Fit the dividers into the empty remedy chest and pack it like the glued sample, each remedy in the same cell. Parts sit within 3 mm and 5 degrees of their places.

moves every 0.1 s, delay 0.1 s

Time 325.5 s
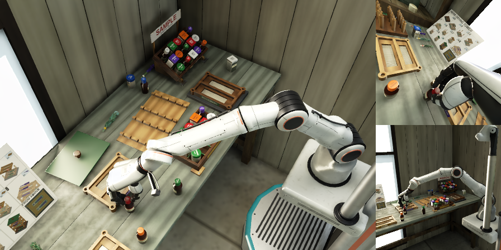C552 R442801404500600500400500496015t521547677i534585678m509583678r486557594l470555585e574710429

Rt501508498i499498499m500498499r500501499l500500499
Rt502516495i499496498m500496497r500500496l501500496
Rt502519494i499493497m499492496
Ri499492497r500500496l501501496
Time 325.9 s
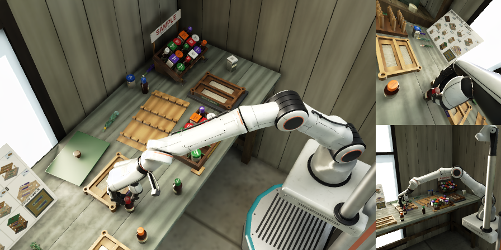C552 R442802404500600500400500496013t522549676i534585678m509583678r486557591l470556582e574710429

R502494500t501516495i498491497r500500496l501501496
R502488500r500500496
R501479500r500501496l500501497
R501474500r500501496l500501497
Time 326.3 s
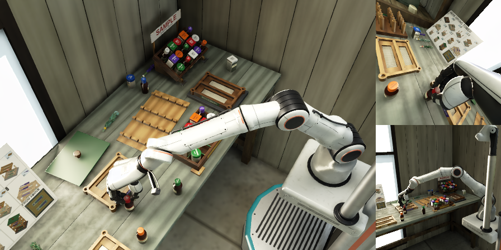C552 R442799404500600500400500496012t521550676i533585678m508582677r486557586l470557578e574710429

R501477501
R501484501r499501496l500501497
R501492500
R501496500
